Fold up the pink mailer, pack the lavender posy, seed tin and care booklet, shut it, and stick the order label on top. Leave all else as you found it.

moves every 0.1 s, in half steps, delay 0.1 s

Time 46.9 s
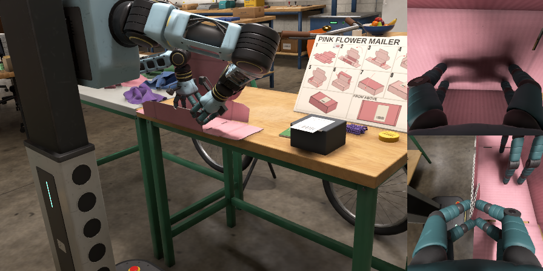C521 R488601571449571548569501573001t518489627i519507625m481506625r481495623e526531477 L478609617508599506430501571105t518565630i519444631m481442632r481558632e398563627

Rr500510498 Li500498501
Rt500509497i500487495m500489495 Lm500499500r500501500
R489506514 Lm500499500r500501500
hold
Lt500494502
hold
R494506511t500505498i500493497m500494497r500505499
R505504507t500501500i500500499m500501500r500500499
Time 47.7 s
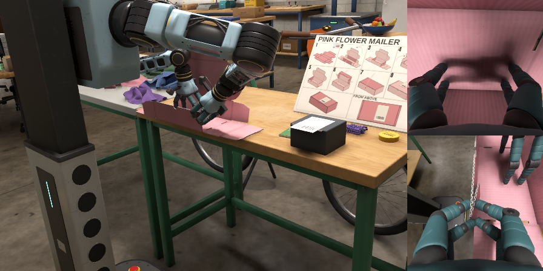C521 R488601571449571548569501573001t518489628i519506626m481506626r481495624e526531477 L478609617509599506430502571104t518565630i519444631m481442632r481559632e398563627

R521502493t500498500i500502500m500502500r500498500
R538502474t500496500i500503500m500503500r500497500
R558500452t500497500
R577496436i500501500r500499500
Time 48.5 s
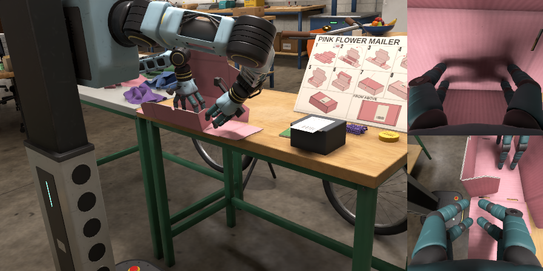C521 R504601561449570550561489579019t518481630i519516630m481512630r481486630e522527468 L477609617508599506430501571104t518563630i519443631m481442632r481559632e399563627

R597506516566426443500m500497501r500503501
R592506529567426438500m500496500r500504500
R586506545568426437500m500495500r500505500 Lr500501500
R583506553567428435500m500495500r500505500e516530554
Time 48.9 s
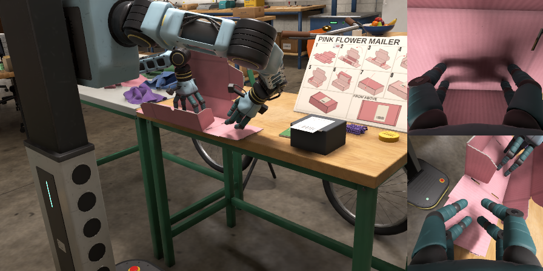C521 R520601564450567554517447583022t518480631i519518631m481510631r481487631e524530472 L478609617508599506430501571105t518564630i519443631m481442632r481559632e399563626

R581506559565428434500m500495500r500505500
R581506562565430431500r500505500
R583506569558438439500r500505500
R588508579546454452500t500503499i500493498m500494497r500506497 Lm500499500
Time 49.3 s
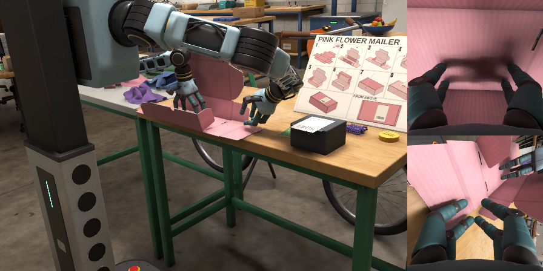C521 R533602573451565558465424555022t518480631i519518631m481506631r481492631e526536482 L478609617508599506430501571105t518564630i519443631m481442632r481560632e399563626

R568510597529472470500t500510497i500483494m500485492r500515492
R531510616514486483500t500504501i500495500m500498500r500503500
R486508614t500502501i500498501e498516593
R454504591t500501502i500501503
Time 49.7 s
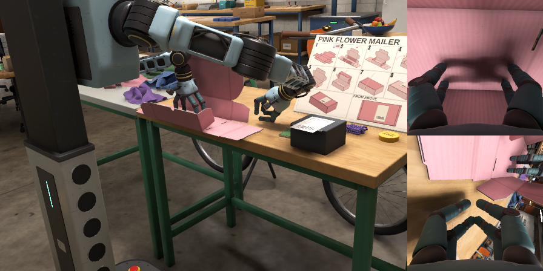C521 R542603588451563561445424534006t518486630i519509629m481506631r481493631e526542500 L478609617508599506430501571105t518564630i519443631m481440632r481560632e399563626

R444500545t500504500i500498501r500503499
R454500494i500496501
R465500457t500505500i500495500
R468500444t500504500i500496500
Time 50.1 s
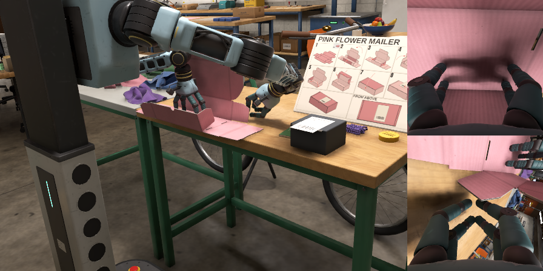C521 R535603595452564561444425535003t518489631i519508631m481507632r481493632e527542498 L478609617508599506430501571105t518563630i519442631m481440632r481560632e399563626

R463500447t500504500
R455498457t500505500
R446496468t500503499i500494498m500492497r500507497
R441496478503498500500t500509495i500484492m500483491r500517491e497484459
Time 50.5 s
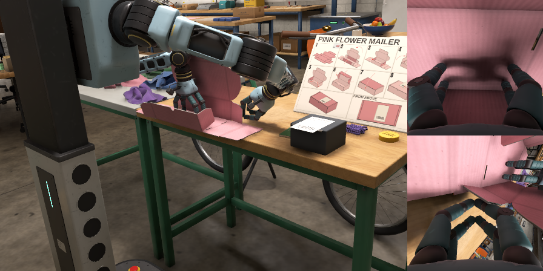C521 R529603587453564561444425535000t518493631i519506632m481507632r481493632e526540488 L478609617508599506430501571105t518563630i519443631m481440632r481560632e399563626

R436496490505498497500t500504498i500492497m500491496r500509496
R435498502t500503499i500494498m500493497r500507497
R434502506507500495500i500495498m500494497
R431510504505500497500t500503499m500494497
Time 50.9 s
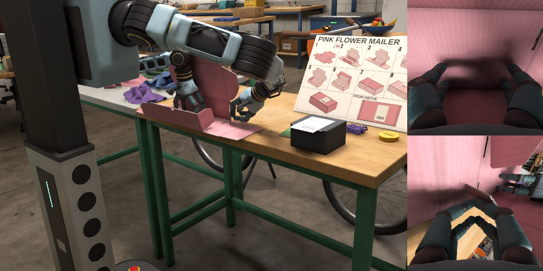C521 R519603586453563562443425533000t518492631i519504631m481506632r481494632e526538484 L478609617508599506430501571105t518564630i519443631m481440632r481560632e399563626

R429512505505500497500r500506497
R427512511m500494497
R432510525t500503498i500496497m500497498
R446510539
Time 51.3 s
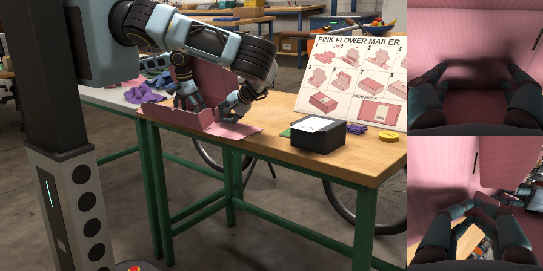C521 R508604586455563564441426532000t518492631i519504631m481503630r481492632e525539483 L478609617508599506430501571105t518564630i519443631m481440632r481560632e399563626

R472508552t500502499r500507497e507514546
R493506561t500502499m500497498e507514556
R505504555i500496498
Rr500506497
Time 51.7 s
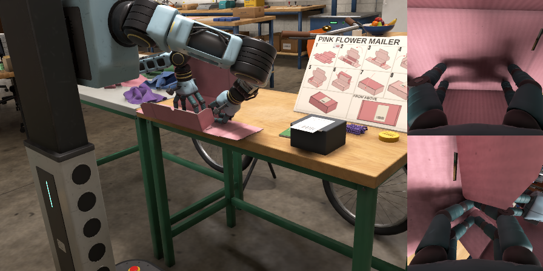C521 R503606594454562563441425531000t518492631i519505630m481505631r481493632e526541491 L478609617508599506430501571105t518564630i519443631m481440632r481560632e399563626

R512500497
R532494456
R557490425m500496498r500504498
R576490404t500502499
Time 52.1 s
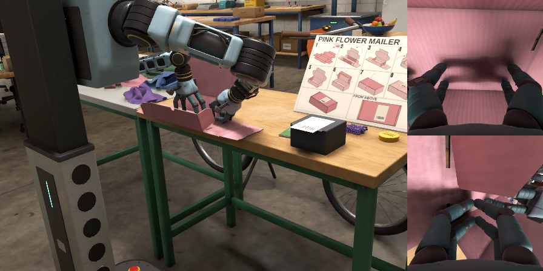C521 R505605594455563563441425531000t518492631i519505631m481506630r481494631e526540487 L478609617508599506430501571105t518563630i519442631m481440632r481560632e399563626

R573490415
R550494443
hold
hold
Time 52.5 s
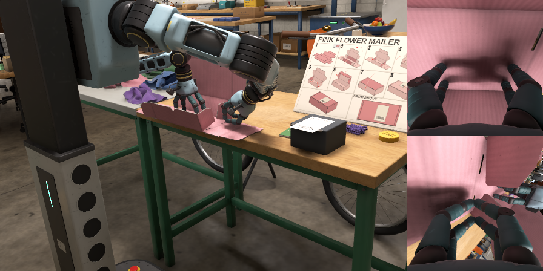C521 R516604581455562564441425531000t518492630i519505630m481506630r481493631e525537479 L478609617508599506430501571105t518564630i519443631m481440632r481560632e399563626

hold
Rr500504498
Rm500497498
hold
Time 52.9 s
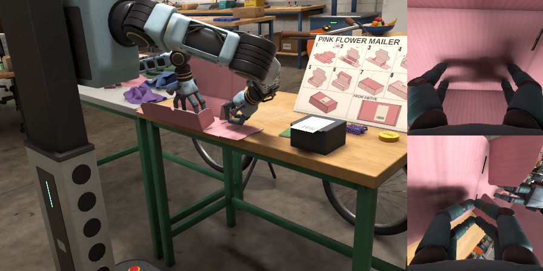C521 R516604581455562564441425531000t518492630i519505630m481506630r481493631e524537479 L478609617508599506430501571105t518564630i519443631m481440632r481560632e399563626

R502502501t500501499m500497499
Rm500497499
hold
R502502501
hold
Rt500500501i500502501m500502501r500499500
hold
R500498497498500499500t500492501i500513501m500513501r500488501 L498520496506498499500
R494482482491502493500t500482500i500523500m500523500r500477500 L498492496509500495500t500497502
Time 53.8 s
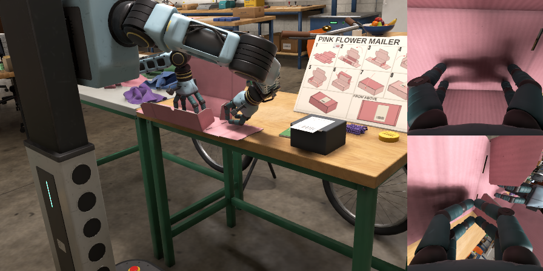C521 R516604581455563564441425531000t518491631i519506631m481508631r481492631e524537479 L478609617508599506430501571105t518564630i519443631m481440632r481560632e399563626

R487462464483504486500t500472500i500533500m500532500r500468500 L497458495514502488500t500498501i500496500m500498499r500502499
R479442458475506480500t500465500i500538500m500537500r500463500 L495418493518502484500
R473428460472508478500t500468499i500533499m500532499r500468499 L487386494514498483500t500493500i500507500m500504499r500495499
R468420472470508476500t500479499m500521499r500479499 L459378501491476480500t500487500i500513500m500512500r500488500
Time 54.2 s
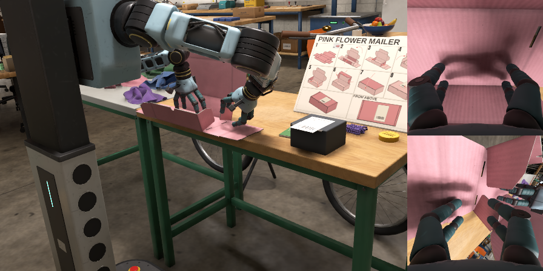C521 R515599576461571558437433539066t518458632i519541632m481542632r481458632e524530473 L478602617514598513431500572106t518561631i519439631m481439631r481561631e397562629

R468418485469508478500i500511499 L430386514465454477500t500487500m500512500r500487500e426492529
R465426506466508476500 L406410535443436475500t500488500i500512500m500512500r500488500e383494532
R462438526464508474500i500501500m500501500r500499500e526490561 L392436552432430479500t500488500i500512500m500512500r500488500e356494524
R457460548465510473500e533502597 L385464572426428484500t500488500i500512500m500512500r500488500e341494507
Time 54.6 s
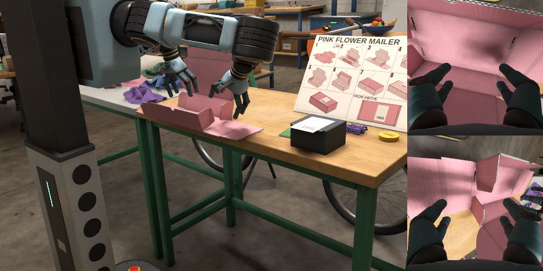C521 R510586574473585546431450552097t518443631i519556631m481557631r481443631e526525475 L468585619525597500417521552076t518546631i519454631m481452631r481547631e382561633

R456480562468510472500t500501500 L380482584422428492500t500488500i500512500m500512500r500488500e342492490
R456496572470510474500r500501500 L380494591418430497500t500494500i500511500m500512500r500488500
R455504576471510475500 L378502587419432502500t500495500i500505500m500505500r500495500
R455506576473510476500 L370516561425432507500t500496500i500505500m500505500r500495500
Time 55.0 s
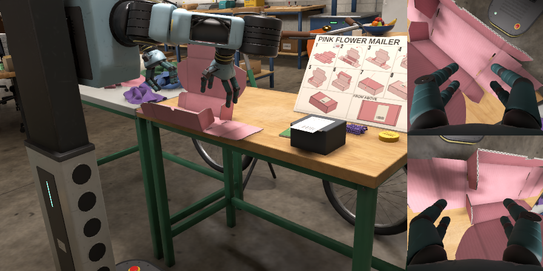C521 R504583583488594531429470563096t518444631i519556631m481557631r481444631e531527495 L450582630535589472408538504051t518534631i519467631m481466631r481534631e358559631

R455508576473508476500 L362532526430432514500i500504500m500504500r500496500
R454512574471508475500 L357548491437432519500t500492499i500513498m500513498r500487498e371486415
R455522569471508475500 L358558464441434522500t500497499i500504499m500504499r500496499e382492394
R464540555481506479500 L370568445447438525500t500501500i500498500m500499500r500501500
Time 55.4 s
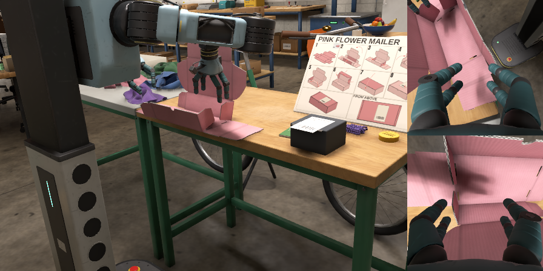C521 R497585595502599515429490570096t518444631i519556631m481557631r481444631e528529520 L429587634544577454413525458037t518528631i519474631m481473631r481526631e337557619

R472558539 L392576430453446524500
R481572521 L446584414467462520500
R487580510 L497584403
R490584503e484530513 L522562423
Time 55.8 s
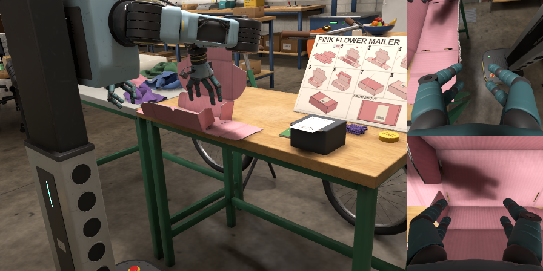C521 R493594602509599508430501572096t518444631i519556631m481557631r481444631e523533530 L415599623549571450427503432043t518530631i519470631m481470631r481529631e328558602

R494580498 L519534454
R495566496
R497550495
R498538496
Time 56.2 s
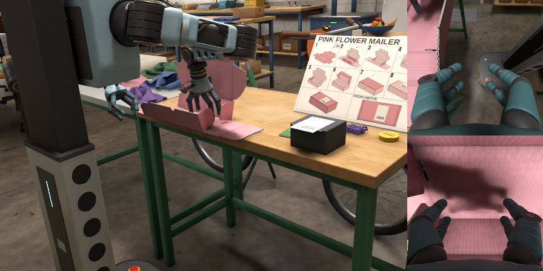C521 R492606602509599508430500572096t518444631i519556631m481557631r481444631e521537531 L417605616549571449428500431044t518530631i519470631m481470631r481529631e328559600

R500530497
R501524496
hold
R501524496
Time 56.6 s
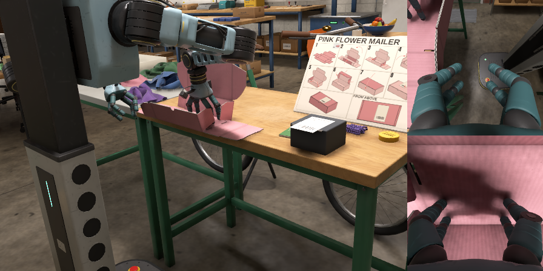C521 R492608602509599509430500572096t518444630i519556631m481557631r481444631e521537531 L417605616549571449428500431044t518530631i519470631m481470631r481529631e328559600

Rt501500501
hold
hold
Rt501501501i500500501
hold
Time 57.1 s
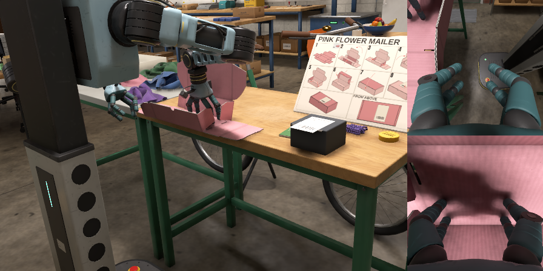C521 R492609602508599508430500572096t518443631i519556631m481557631r481444631e521537531 L417605616549571449428500431044t518530631i519470631m481470631r481529631e328559600

Rt501501501 L504500501
L506500502
hold
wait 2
Rt501502501
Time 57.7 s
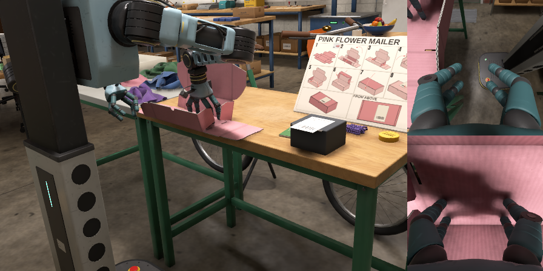C521 R492608602508599508430500572096t518444631i519556631m481557631r481444631e521537531 L417605616549571449428500431044t518530631i519470631m481470631r481529631e329560600

hold
L508498503
Ri500500501 L520494511
L537490521
L551484533
L563482537
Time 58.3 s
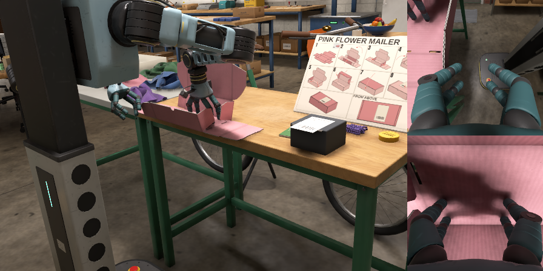C521 R492608602508599508430500572096t518444631i519556631m481557631r481444631e521537531 L422604619549571449428500431044t518530631i519470631m481470631r481529631e332561604

L571482539
L574484528
L571486513
L567490492t500498500i500503500m500504500r500497500
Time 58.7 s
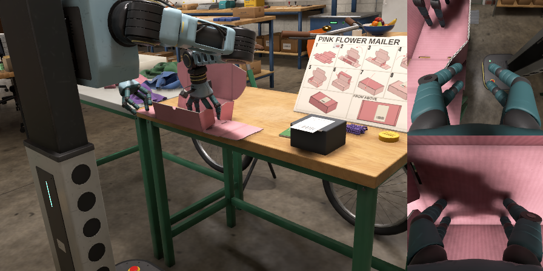C521 R492608602508599508430500572096t519444631i519556631m481557631r481444631e521537531 L433601624549571449428500431043t518530631i519471631m481470631r481529631e341565612

Ri500500501 L565492475t500494499i500509498m500510498r500490498
L563496463t500489498i500515496m500517496r500483496
L558500456t500483495i500524492m500524492r500476492
R499524494501502498500 L548502456t500487496i500518494m500518494r500482494
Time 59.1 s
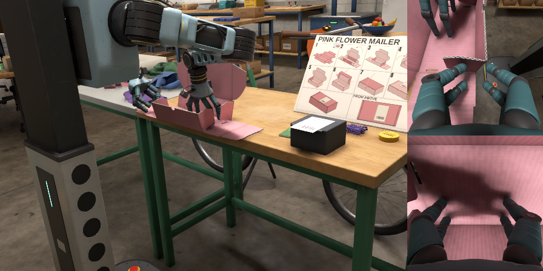C521 R492608602508599508430500572096t519444631i519556631m481557631r481444631e521537531 L442601620549571449428500430021t518521629i519484628m481485628r481515628e348568614

L539502457t500487496i500518494m500516494r500484494
L530502462t500496500i500503500m500501501r500499501
L524504466t500497500i500501501m500501500r500499501
R501524496t501504501 L522506466t500498500i500503499m500504499r500497500
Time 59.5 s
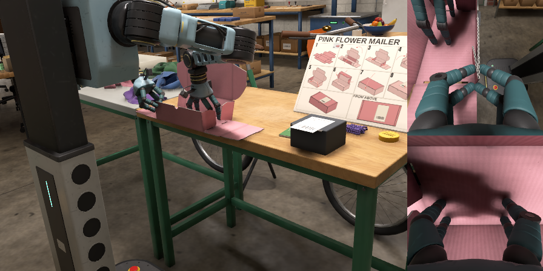C521 R491608602507599509430499571095t518441631i519552632m481557631r481444631e521538530 L446601615549571450428500430003t518513627i519493626m481492626r481506624e350570613

Rt501506501i500505500 L522506472t500496498i500507497m500508496r500495499
Ri500507500
Rt501508502i500508500 L513506487t500491498i500513495m500512495r500490498
Rt501508502i500509500
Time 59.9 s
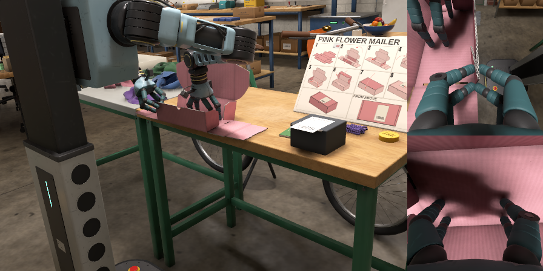C521 R492608602507599509430498571094t519441630i519551632m481557631r481444631e521538530 L447601613549572450428500430001t518511627i519494626m481494625r481505623e351570613

Rt501509502i500511499
Rt501509502 Lt500491496i500514494m500513494r500488497
Rt501510502i500512498 Lt500490496
Ri500513498
Rt501510502i500514497 Lm500514493
Rt500510502i500514497 Lt500493497i500511495m500510495r500491497
Rt500511502i500513497 L510506500t500498499i500504498m500504498r500497499
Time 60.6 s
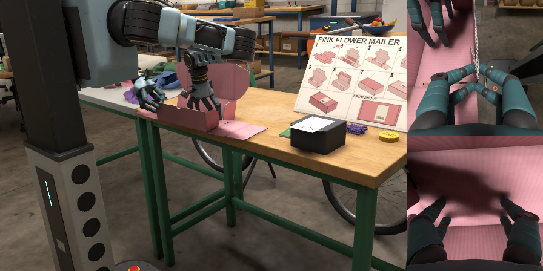C521 R492609602507599508430499571100t519441630i519557631m481557631r481444631e521538530 L447601612549572450428500430000t518510628i519493627m481494627r481505624e350570613

Rt500512502 L500504513t500501500i500499500m500499500r500501500
Rt501513502i500504499 L484504530t500503500i500497500m500497500r500503500
Rt501513502i500501500 L462502549t500503500i500496500m500496500r500503500
Ri500498501 L441498568r500501500
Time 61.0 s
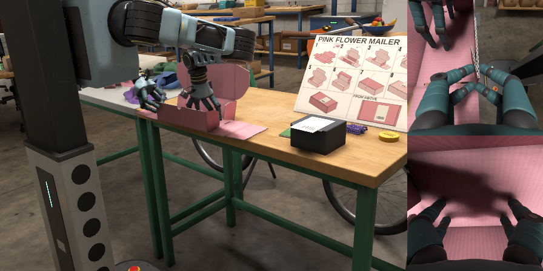C521 R492609601509599507430502572106t519443630i519565629m481557631r481444631e520538531 L447601614549571449428500431007t518514629i519491627m481492627r481507625e349569613

Ri500496502 L435496579502504497500t500505503i500492504m500497504r500507507e468476508
Rt501512503i500494502 L451500588517524478500t500505503i500492504m500497504
Ri500492502 L474502594535546459500
Ri500491502 L493504599549564444500m500502501r500499502
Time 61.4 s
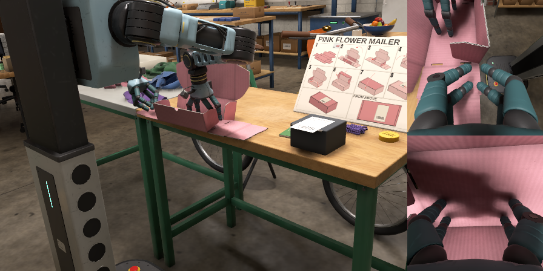C521 R492609601509599507430501571105t519443630i519564629m481557631r481444631e520537531 L437601627550570449424507435018t518519631i519484630m481488630r481513630e346566615

Ri500490502 L507506600557572438500m500504501r500496501
Rt500514503i500489503 L522506594561574436500r500495500
Rt500515503i500487503 L537506588563572433500m500505500r500494500
Ri500486504 L549504583565572434500m500505500r500494500
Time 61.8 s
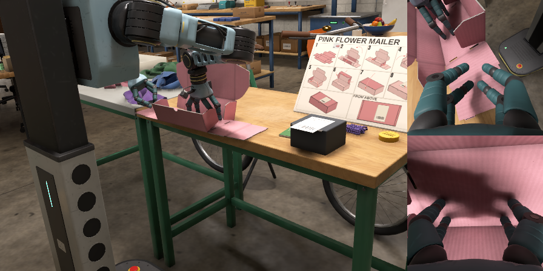C521 R492609602509599507430501571105t519441630i519563629m481557631r481444631e520537531 L438602642554568450416548475021t518519631i519482631m481491631r481510631e352566621

Rt500517504i500485504 L558504582565572434500t500499500m500503500r500496500
Ri500484504 L561504581568570434500t500492498i500510497m500509496r500491496
Rt500518504i500482504 L564506581567566438500t500494499i500504500m500503499r500497499
Rt500510502i500487504m500496501r500504501 L574506584555554449500t500495500i500504501
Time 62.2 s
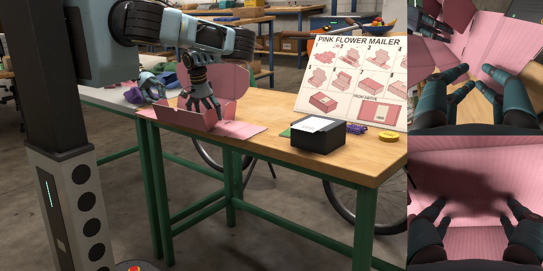C521 R492609602509599507430501572105t518441631i519562629m481557631r481444631e520537532 L447602656559564451440575527014t518515631i519485630m481494631r481506631e365565627

Ri500484504m500490502r500510502 L589508581541538464500t500497501i500502501m500502500
Rt500513502i500479504m500484502r500516502 L610506551526522480500t500496501i500503501
Rt500514502i500478504m500485501r500514501 L620506513t500495500i500505500
Rt500514502i500480503m500491500r500508500 L603504469t500494500i500505500
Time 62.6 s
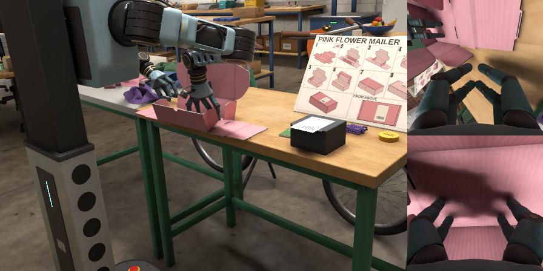C521 R491609602508599507430500572105t518440630i519561630m481548633r481454633e520538531 L461603667561562451465577554006t518511631i519489631m481494632r481507632e384560633

Rt500512502i500483503m500497500r500502500 L571502446t500494500i500505500
Rt500509502i500486503m500502500r500497500 L519502446t500497500m500503499
Rt500507502i500489503m500505500r500494500 L478500457t500493497i500511495m500513494r500486494
Ri500491502m500507499r500492499 L453500466t500492496i500513494m500514493r500485493
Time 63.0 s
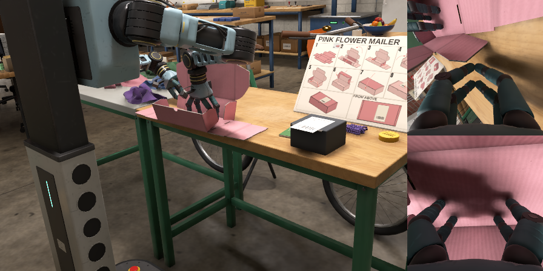C521 R491609602508599508431500572103t518441630i519560630m481544633r481457633e520538531 L471604660561564453465575556000t518506632i519492632m481494632r481507632e384563630

Rt500506501i500492502m500507499r500492499 L449498465t500497498i500505497m500507497r500493497
Rt501505501i500493502m500506499r500494499 L456498455i500505498r500493497
Rr500496499 L466498450i500504498m500506497r500494497
Ri500494502m500503500 L476498443t500498499m500506497
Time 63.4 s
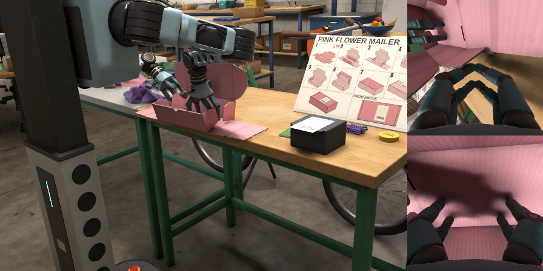C521 R491609602508599508430500572103t518441630i519560630m481552632r481449632e521538531 L463603654561564453465575556000t518506631i519493631m481494632r481506632e374567626

Rt500504502r500498500 L487498439
Rm500502500r500498500 L500498436500500497500m500506497
Ri500495502 L508498435m500505497r500494497
L511504432
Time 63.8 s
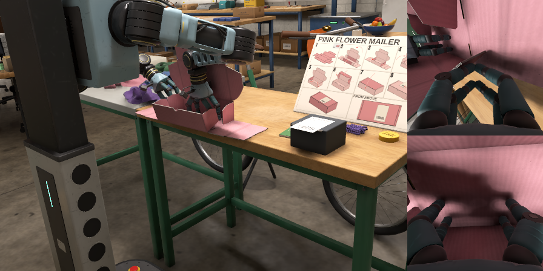C521 R491609602508599508430500572103t518440630i519560630m481554632r481446632e520538531 L461603645562563453465575556000t518506631i519494631m481494632r481506631e368570622

Rt500505501i500494502 L507508429501502498500
Rt500506501i500492502m500498500r500502500 L510512426r500495498
Rm500497500r500503500 L516510428
Rm500498500r500502500 L531510438t500498499m500503499
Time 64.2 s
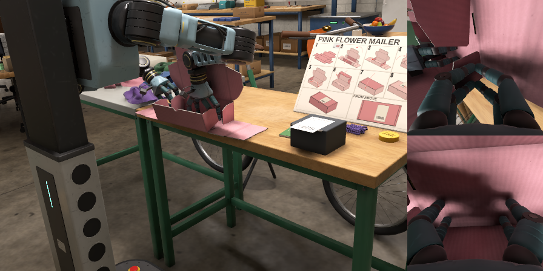C521 R491609602508599508431500572103t518440630i519560630m481554632r481446632e521538531 L462604634562563454466575557000t518506631i519493631m481496630r481508632e364572617

Ri500493502 L546508455r500493497
Rt501505502i500494502m500501500r500499500 L553506478i500503498m500502499r500494497
Ri500494502m500502500r500498500 L551506494
hold
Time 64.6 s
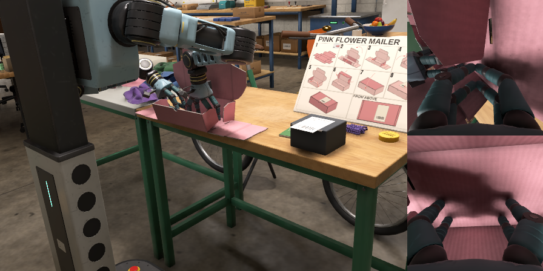C521 R491609602508599508431500572103t518441630i519560629m481553632r481447632e520538531 L469605628562563453466575557000t518506631i519493631m481495630r481508632e369574616

Ri500495502 L512502504
L478496518
L448490540
L421490565
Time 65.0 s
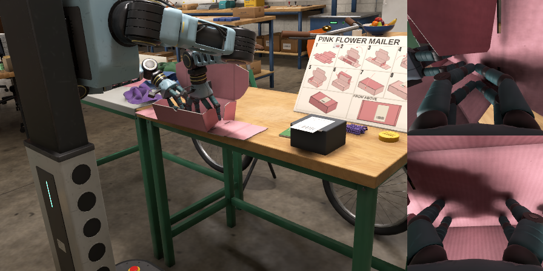C521 R491609602508599507430500572103t518441630i519560630m481554632r481446632e520538531 L470605629562563453466575557000t518506631i519493630m481495630r481507631e369573617

Rr500499500 L411490577m500503499
Rm500501500 L430494562r500496498
hold
L486498514m500503498
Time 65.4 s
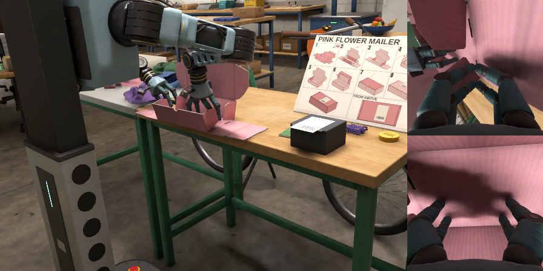C521 R491609602508599508430500572103t518441630i519560630m481554632r481445632e520538531 L457604640562563453466575556000t518506631i519493630m481494630r481507631e362570620

Ri500494502
Rm500499500r500501500
Ri500493502m500498500r500502500
hold
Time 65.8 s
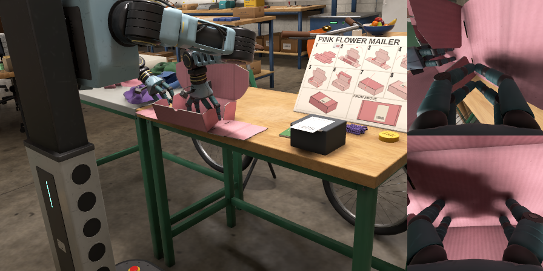C521 R491609602508599508430500572103t518441630i519560630m481555632r481445632e520538531 L456604641562563453466575557000t518506631i519493630m481494630r481507631e362570620

Rm500499500r500501500 Lm500503499
R501498496507496495500i500494502 L483498505499496502500t500507502i500495502m500494502r500505501
R501464496511492489500t500503502i500496502m500503500r500498500 L457498512496494502500t500530505i500469506m500467507r500532506
R499426494517490485500t500502501i500498501m500504499r500496499 L431496519495490503500t500549504i500450503m500443503r500552503
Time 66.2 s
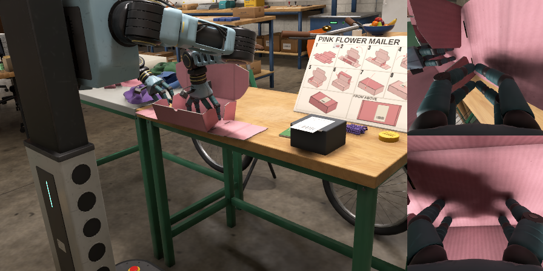C521 R492608602510599509429500571099t519443631i519558630m481554632r481446632e521537531 L454604642562563454465575555011t518514633i519487633m481487633r481513633e360570620

R495390491517494485500t500503500i500496500m500499499r500501499 L417494521495490503500t500547500i500446499m500446499r500554499
R489394479520516498500t500511499i500488500m500490499r500510499 L408498519493488505500t501542495m500462494r500538494
R486422466522544515500t500512500i500487500m500488500r500512500 L405512517493490505500t501545490r500536491
R484450459522568533500t500512500i500487500m500488500r500512500e527500427 L402520517492490507500t502547485i500493497m500493497r500535488
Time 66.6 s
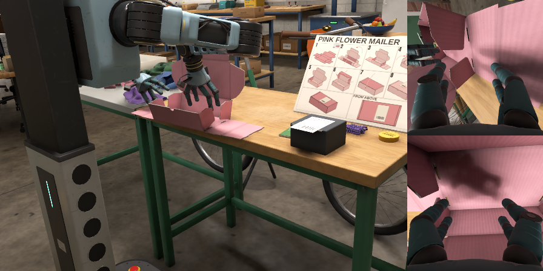C521 R491592599513597520433494574081t519452631i519549631m481548631r481452631e525532525 L442600645565562456462577551087t517539637i519436633m481435632r481546637e350567618

R482466452522580543500t500513500i500488500m500488500r500513500 L402524514491490508500t502549482r500536486
R480470448520584549500t500512500i500488500m500488500r500512500 L399528509491488508500t503551479r500537484
R477470449518584552500t500512500i500488500m500488500r500512500 L395530507491488508500t503552476m500501500r500538482
R495500506498500499500t500501500i500498500m500498500r500502500 L495502506498500499500r500538480
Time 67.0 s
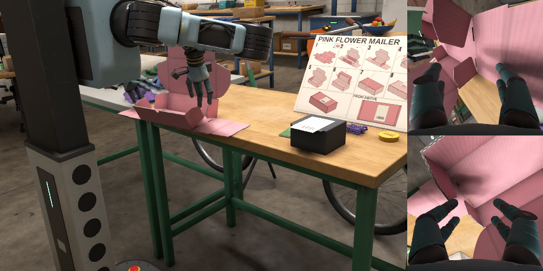C521 R488587590500596529476472593053t519466631i519536631m481535631r481465631e528534511 L429598646567561458458578546098t517548637i519434631m481433631r481554636e340563614

Rt500506499i500490499m500490499r500510499 L512506504r500537479
Rt500511498i500483497m500483497r500517497 L527508508498504499500t503539477i500501500m500501500r500537478
Rt500515497i500479495m500479495r500521495 L509520517498500499500r500528481
R504504511t500513497i500482495m500482495r500518495 Lt500526482r500526483
